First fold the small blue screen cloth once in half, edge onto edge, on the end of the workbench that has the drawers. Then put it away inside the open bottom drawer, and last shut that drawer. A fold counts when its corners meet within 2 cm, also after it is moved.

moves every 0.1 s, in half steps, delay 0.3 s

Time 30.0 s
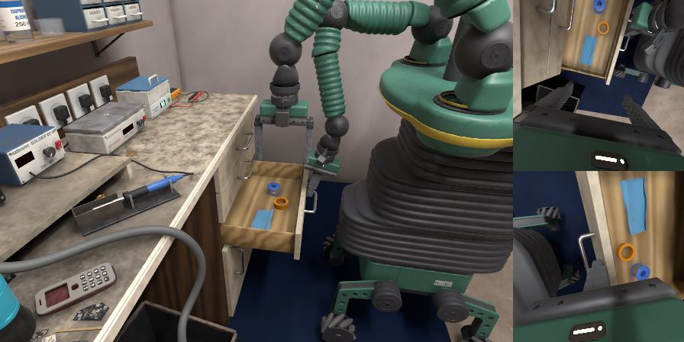C532 R538665475474596505405473517000e548526498 L512604429500600500599499483110e558474422

R429500513505500527500
R431500514505500527500
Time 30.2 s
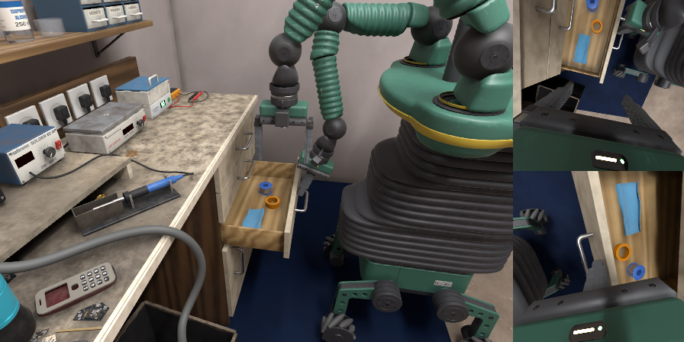C532 R530665477464593506408463516000e548529499 L512604429501600500599499483110e558474422

R429500515505500527500
R431498514505500525500
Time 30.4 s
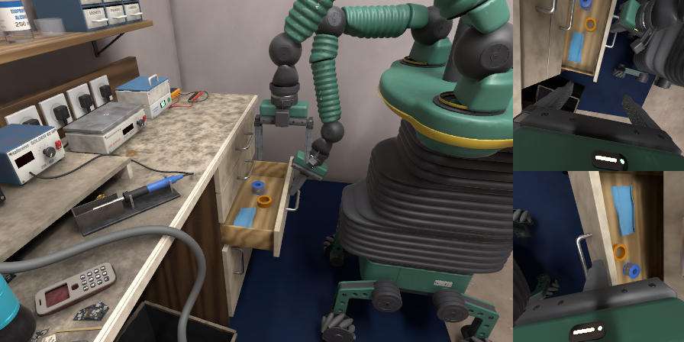C532 R522665478455589508412454515000e548531498 L512604429500600500599499483110e558474422

R431498514505500522500
R432498513503500519500
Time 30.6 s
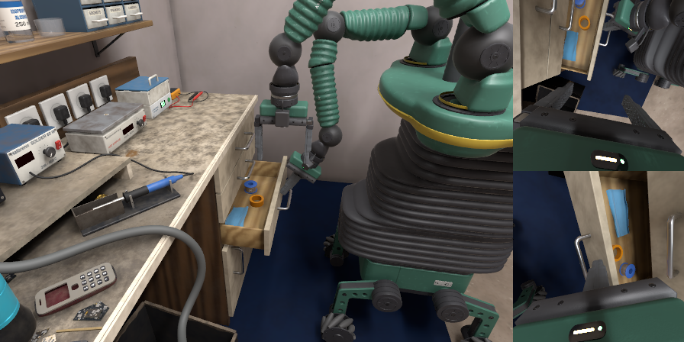C532 R515665479446584509418445515000e547535498 L512604429500600500599499483110e558474422

R437500512502500514500
R442500512502500512500
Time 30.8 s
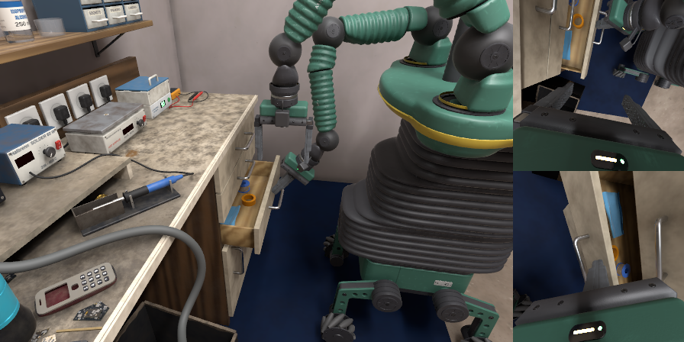C532 R507665481438578511423437513000e548538498 L512604429501600500599499483110e558474422

R449500511502500509500
R455500509502500506500
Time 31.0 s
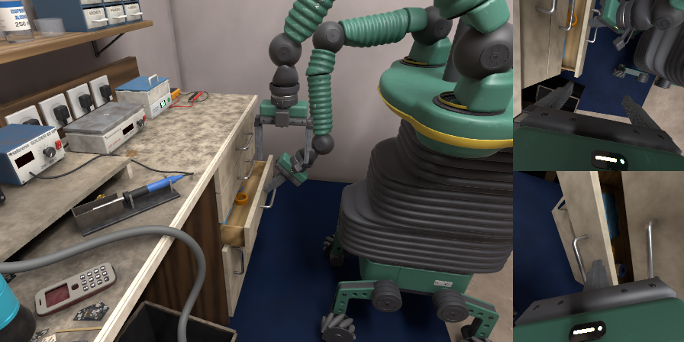C532 R500665482433573512428432513000e548541498 L512604429500600500599499483110e558474422

R464502507501498504500
R473502505501498504500
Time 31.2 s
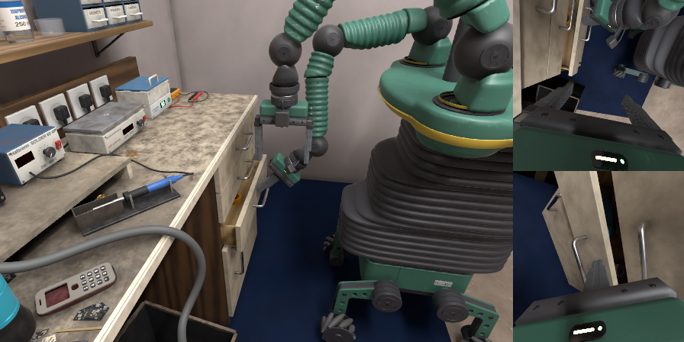C532 R493665483429570512431428512000e548543498 L512604429500600500599499483110e558474422

R480502504500500503500
R484502503
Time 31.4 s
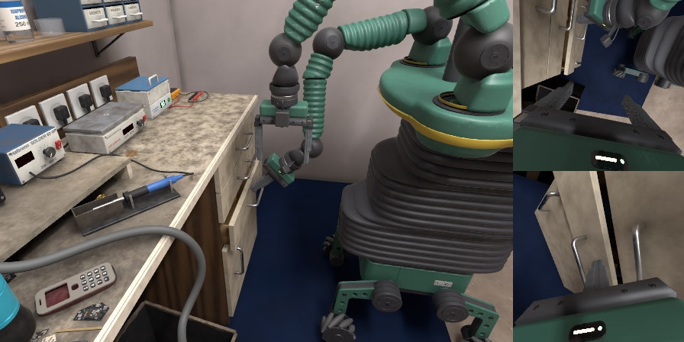C532 R488665484428568513433427512000e548545498 L512604429500600500599499483110e558474422

R490502503
R497502503500500500500
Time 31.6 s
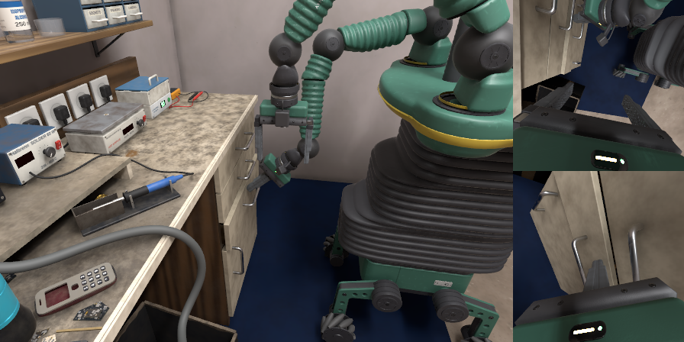C532 R485665484426567513434425511000e548546498 L512604429500600500599499483110e558474422

hold
hold
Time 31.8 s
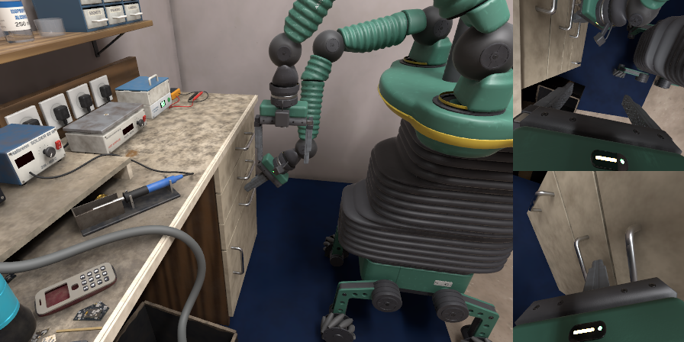C532 R483665485426566513435425511000e548546498 L512604429501600500599499483110e558474422

hold
hold
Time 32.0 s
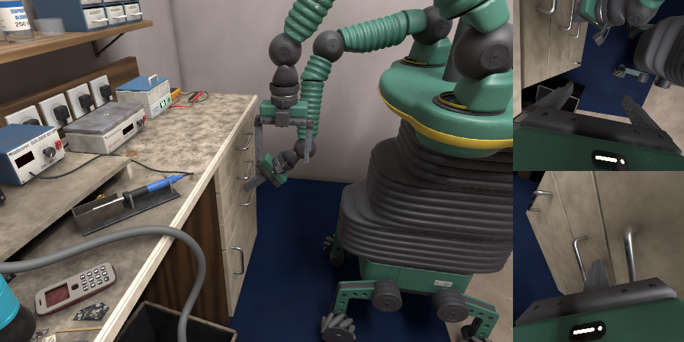C532 R483665485426566513435425511000e548547498 L512604429501600500599499483110e558474422

R516496497
R535490494500500497500
R553484489499500496500
R568478487498500494520
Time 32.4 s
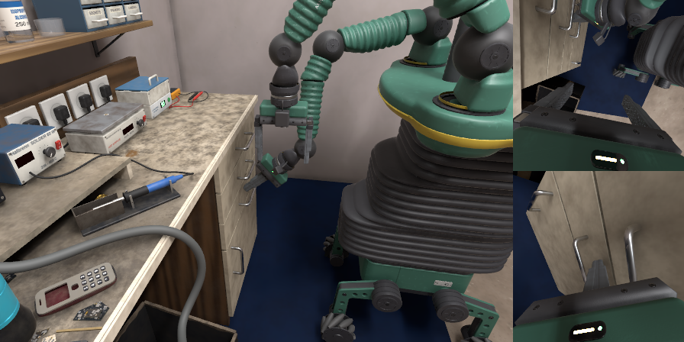C532 R483665485426566513435425511000e548547498 L512604429501600500599499483110e558474422

R571472487499500493500
R565470490499500493538
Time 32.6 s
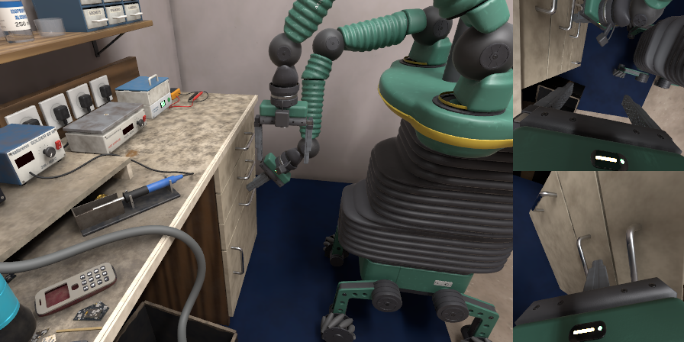C532 R487664484427567513434426511000e548545498 L512604429501600500599499483110e558474422

R550472491499500493500
R537474495499502493531
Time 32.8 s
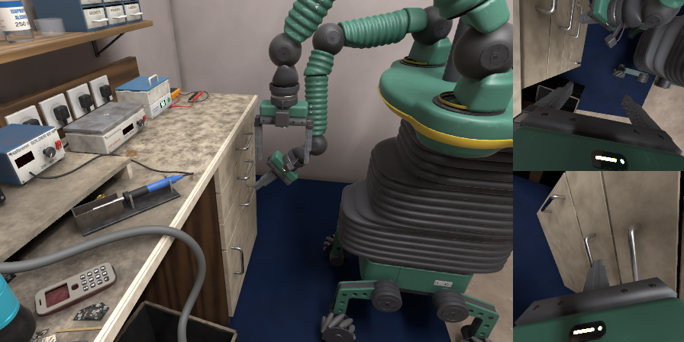C532 R494661483428568512433427512003e548540498 L512604429501600500599499483110e558474422

R530474495499502493500
R529474494499500496530
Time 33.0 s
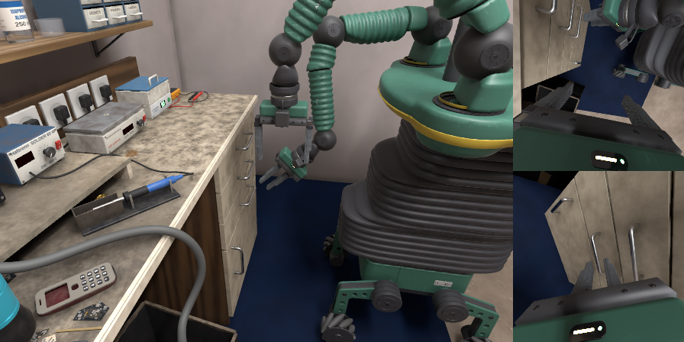C532 R502658482430570512431429512032e548536497 L512604429501600500599499483110e558474422

R530474495499500496500
R529476497499500496525
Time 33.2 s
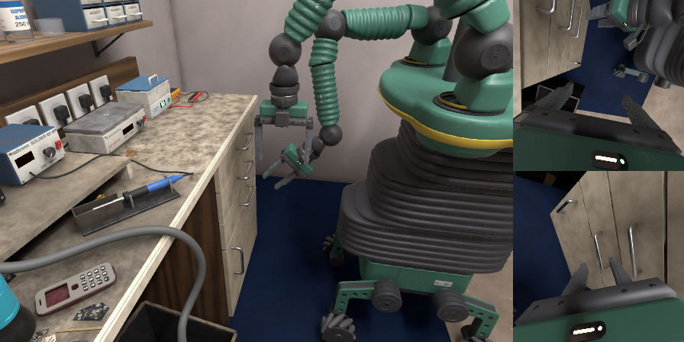C532 R506655481432572512429431512055e548532497 L512604429501600500599499483110e558474422

R526478497499500496500
R523480496499500496511
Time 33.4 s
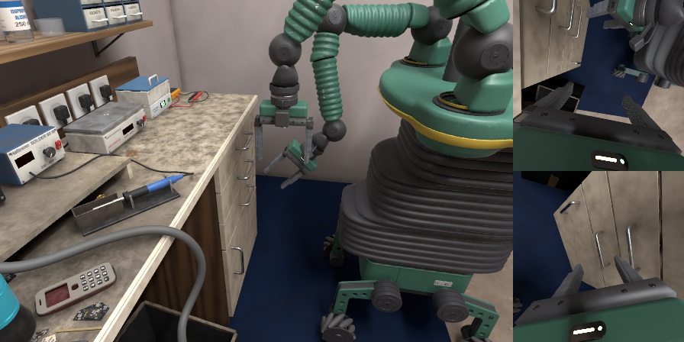C532 R509652480433573511428432512077e548528498 L512604429501600500599499483110e558474422

R519484497499500496500
R512490498
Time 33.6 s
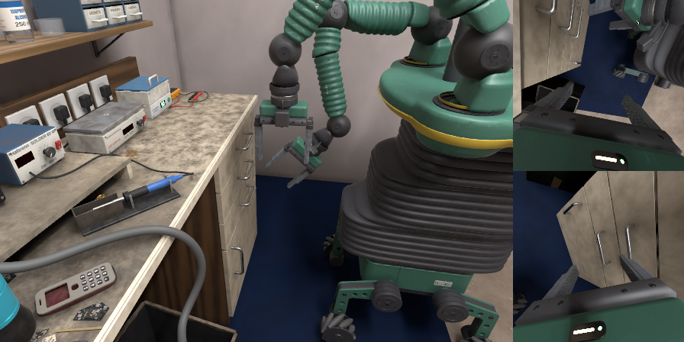C532 R513649480434574511427433513100e548525498 L512604429501600500599499483110e558474422

R504496499
hold
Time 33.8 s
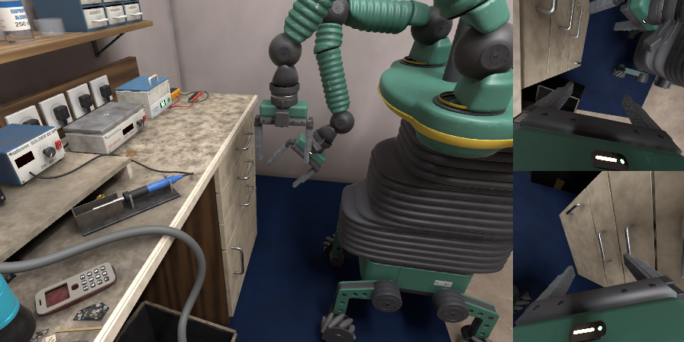C532 R516646479435575511426434513110e548522498 L512604429501600500599499483110e558474422

hold
hold
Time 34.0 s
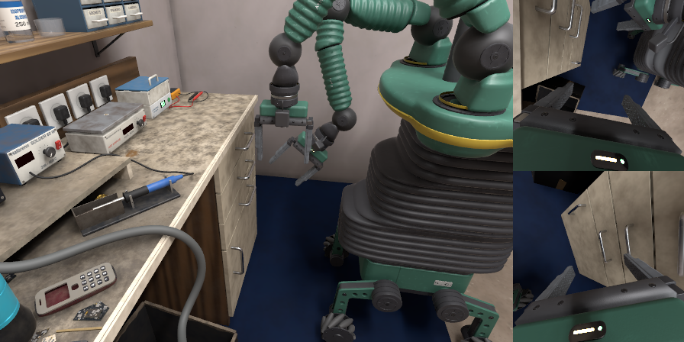C532 R517645479436576511425435513110e549521498 L512604429501600500599499483110e558474422

hold
hold
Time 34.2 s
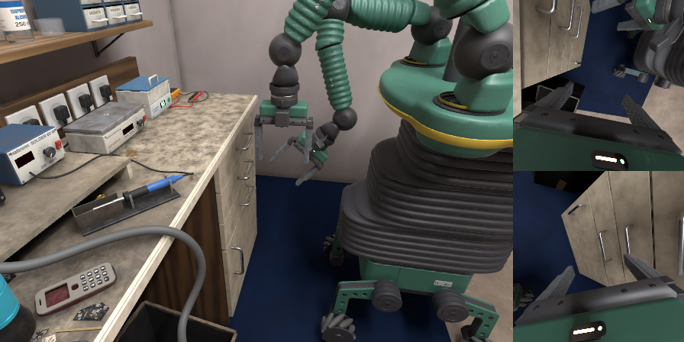C532 R517645479436576511425435513110e549521498 L512604429501600500599499483110e558474422

hold
hold
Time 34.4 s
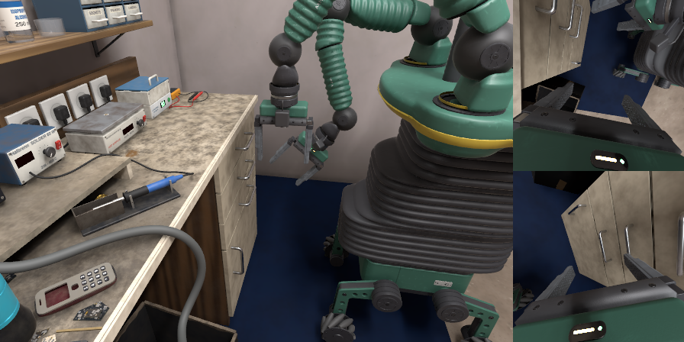C532 R517645479436576511425435513110e549521498 L512604429501600500599499483110e558474422

hold
hold
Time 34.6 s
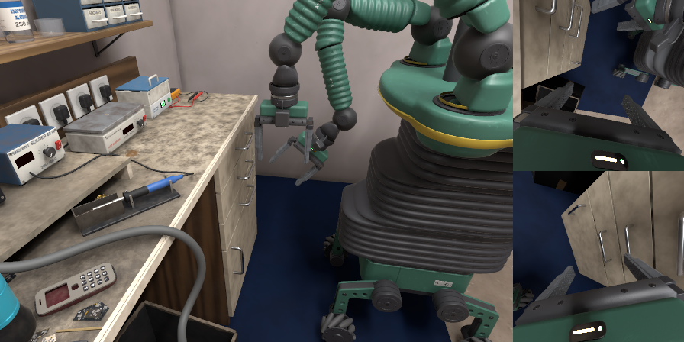C532 R517645479436576511425435513110e549521498 L512604429501600500599499483110e558474422

hold
hold
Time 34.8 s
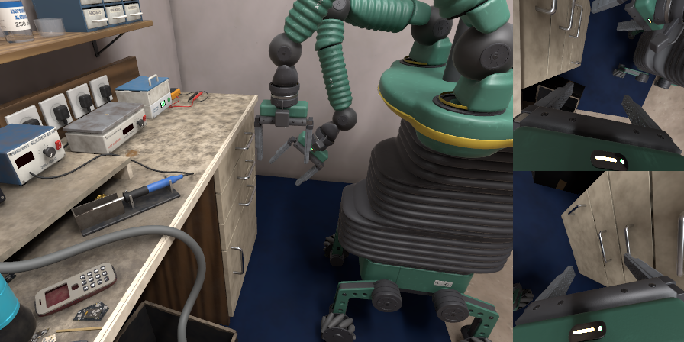C532 R517645479436576511425435513110e549521498 L512604429501600500599499483110e558474422

done
